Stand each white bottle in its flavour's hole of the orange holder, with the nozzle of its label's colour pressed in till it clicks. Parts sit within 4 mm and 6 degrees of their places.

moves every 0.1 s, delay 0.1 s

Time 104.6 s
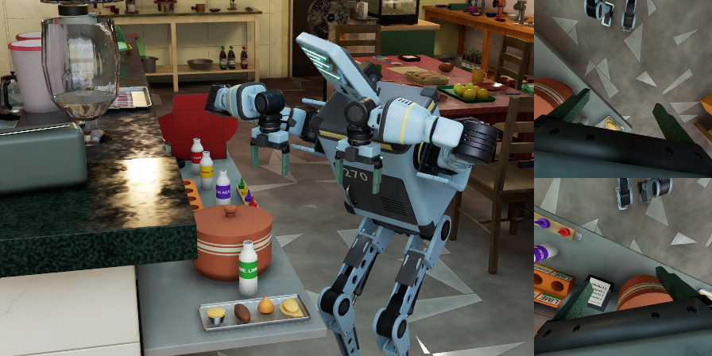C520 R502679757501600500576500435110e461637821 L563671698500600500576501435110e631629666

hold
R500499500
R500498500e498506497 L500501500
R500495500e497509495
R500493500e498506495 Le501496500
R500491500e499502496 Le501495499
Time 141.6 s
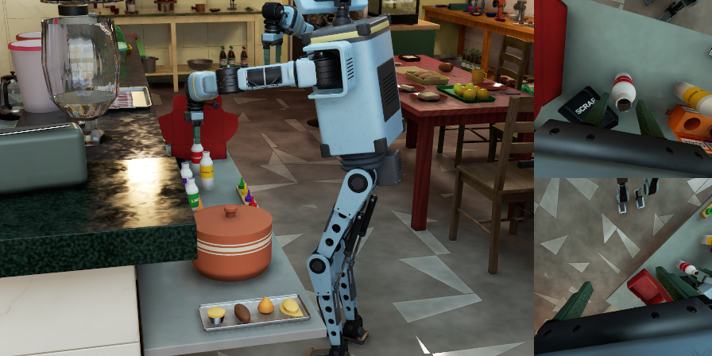C520 R507633972500600499460499408110e556612999 L430701915500600500521500402048e468626852

L500500500500500500474
hold
hold
hold
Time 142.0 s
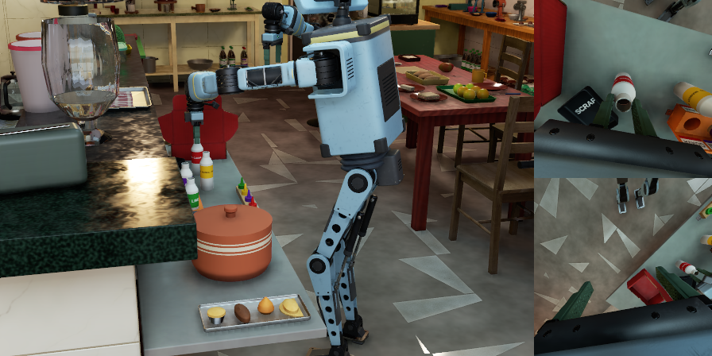C520 R507633972500600499460499408110e556612999 L430701915500600500521500402026e468626852

hold
hold
L500489498
L499479494
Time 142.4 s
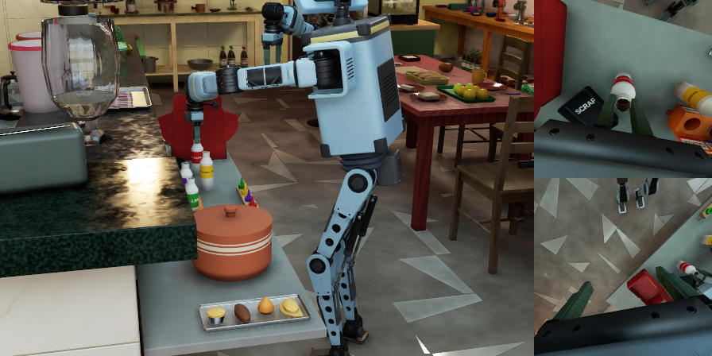C520 R507633972500600499460499408110e556612999 L430701915500600500521500402025e468626852

L496472481
L495472467
L493476456
L493483451
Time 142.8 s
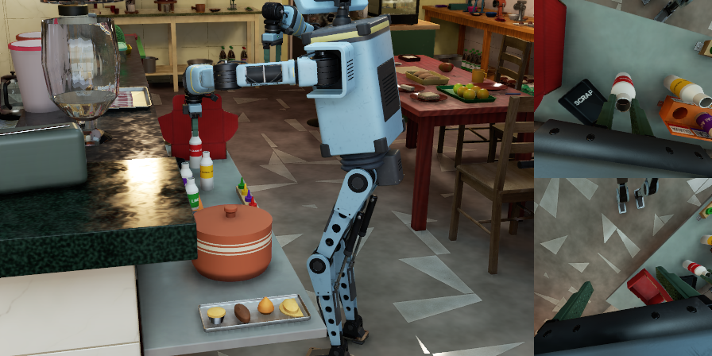C520 R507633972500600499460499408110e556612999 L428690907499600500521500402025e466620842

L494488448
L494489448
L494490447e507491456
L494491448e509491458
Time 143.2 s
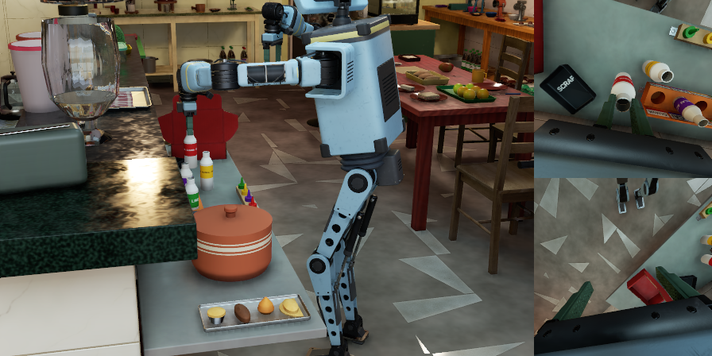C520 R507634972500600499460499408110e556612999 L426684885500600500521500402025e466616821

L494492448e511494459
L495495449e512497463
L495496455
L496500465
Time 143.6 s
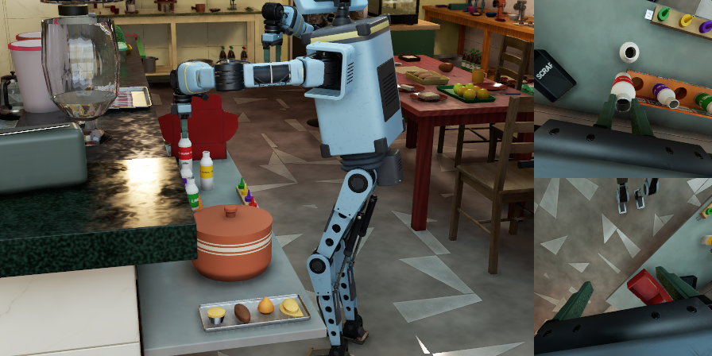C520 R507634972500600499460499408110e556612999 L424681862500600500521500402025e470613803

L498506480
L499507492
L500508499
L500507500
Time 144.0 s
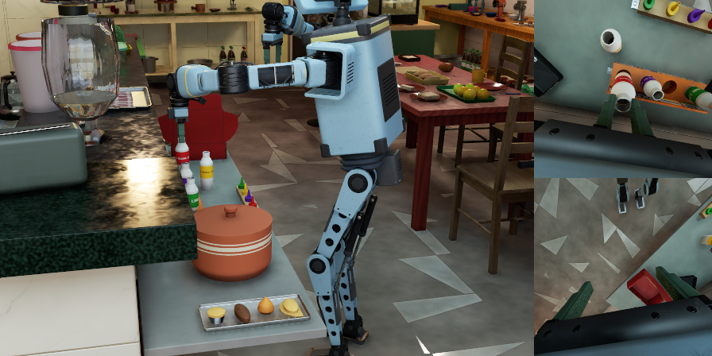C520 R507634972500600499460499408110e556612999 L423682852500600500521500402025e473614797

hold
hold
hold
hold
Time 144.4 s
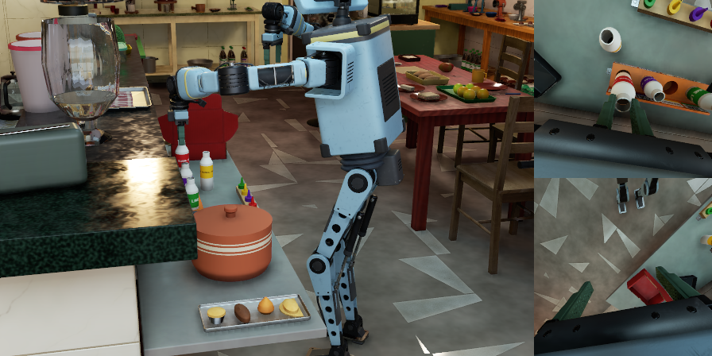C520 R507633972500600499460499408110e556612999 L423684852500600500521500402025e473615797

hold
hold
hold
L501504500
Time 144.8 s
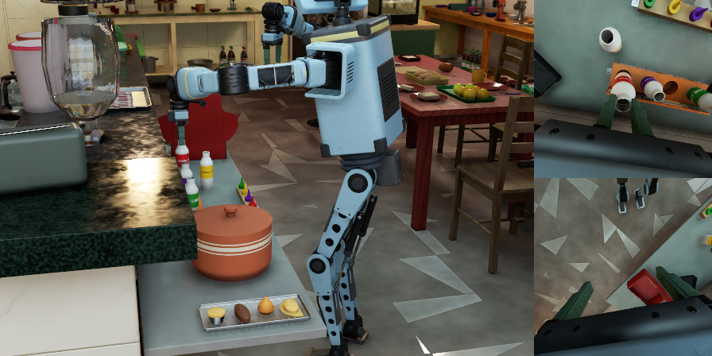C520 R507633972500600499460499408110e556612999 L423684852500600500521500402025e473615797

L502509500
L502512499
L501512500
L500512500
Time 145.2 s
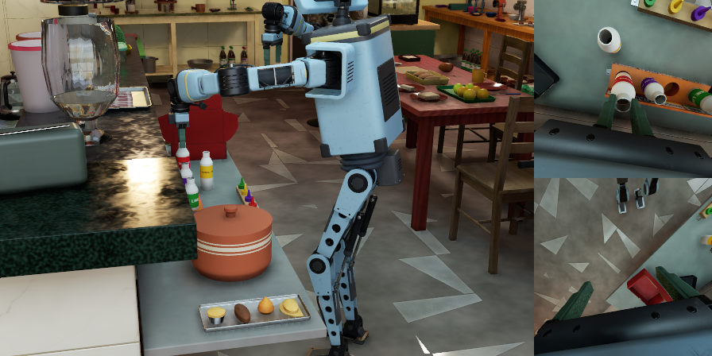C520 R507633972500600499460499408110e556612999 L423687852500600500521500402025e473616797

L500511500
L500507500
hold
hold
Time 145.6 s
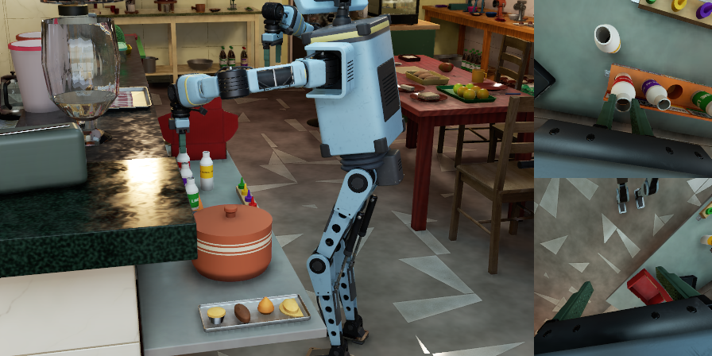C520 R507633972500600499460499408110e556612999 L423691852500600500521500402025e473618798

L500509500
L500519500
L500522500
L500516500
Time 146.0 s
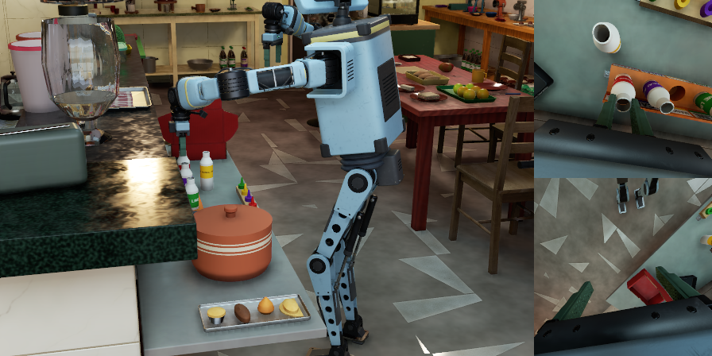C520 R507633972500600499460499408110e556612999 L423696852500600500521500402025e473620798

L500509500
L500503500500500500522
hold
hold
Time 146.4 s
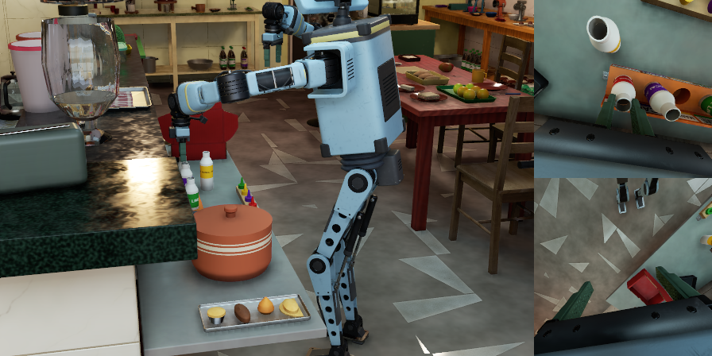C520 R508633972500600499460499408110e556612999 L423700852500600500521500402034e473621799

hold
hold
hold
hold
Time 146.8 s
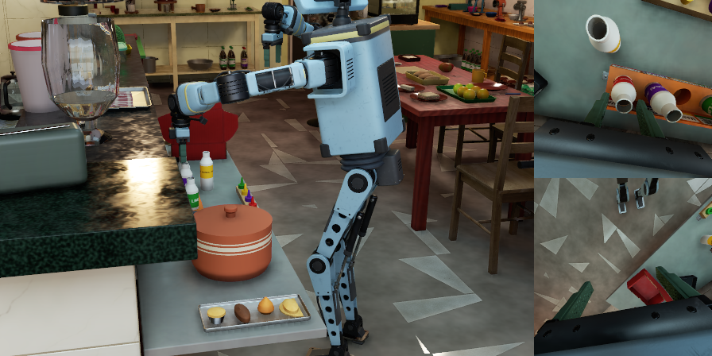C520 R507633972500600499460499408110e556612999 L423700852500600500521500402048e473622799

L500491500
L502481501
L507471506
L513467512e501483496
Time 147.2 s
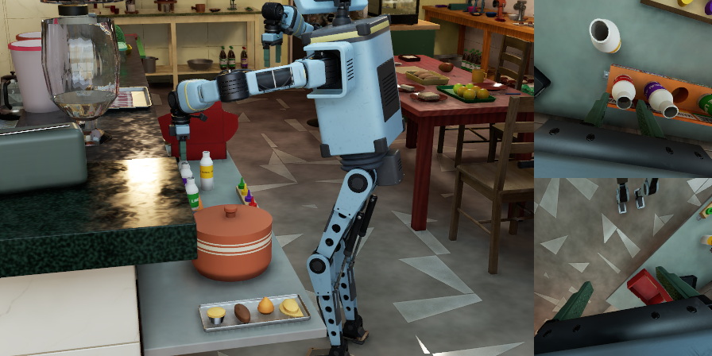C520 R507633972500600499460499408110e556612999 L423696852500600500521500402048e473620798

L520467519
L526473525
L530488528
L531502529
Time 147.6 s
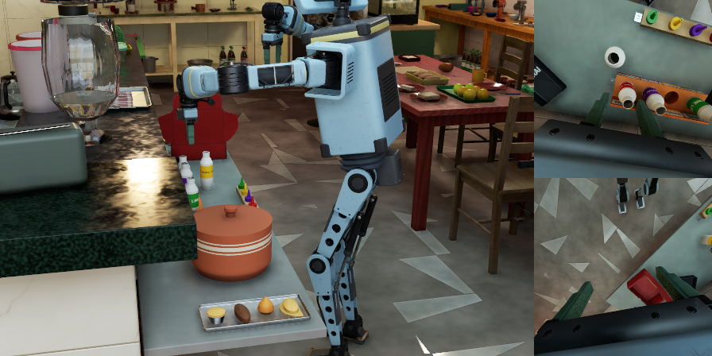C520 R507633972500600499460499408110e556612999 L432683860500600500521500402048e473614798

L526511523
L517513516
L509512508
L503510503
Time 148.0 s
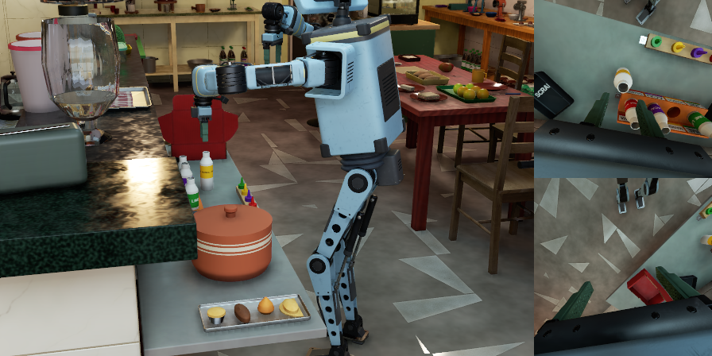C520 R507634972500600499460499408110e556612999 L442686870500600499521500402048e471615801

L500507501
L500506500
hold
hold
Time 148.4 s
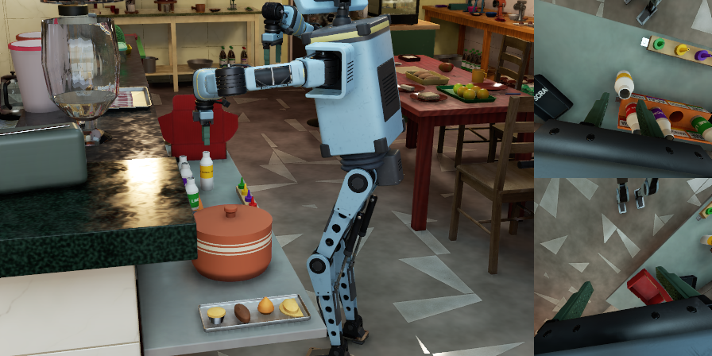C520 R507633972500600499460499408110e556612999 L443689871500600500521500402048e471617802

hold
hold
hold
L499508499
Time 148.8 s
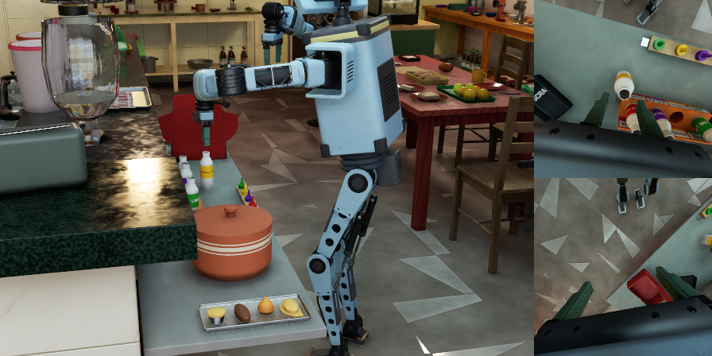C520 R507633972500600499460499408110e556612999 L443689871500600500521500402048e471617802

L499515498
L500520498
L500520499e500505502
L500518499
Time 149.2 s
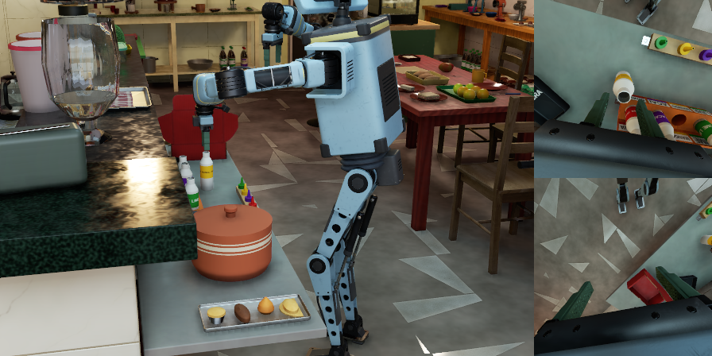C520 R507634972500600499460499408110e556612999 L443695870500600500521500402048e471619803

L499512500
L500508500
hold
hold
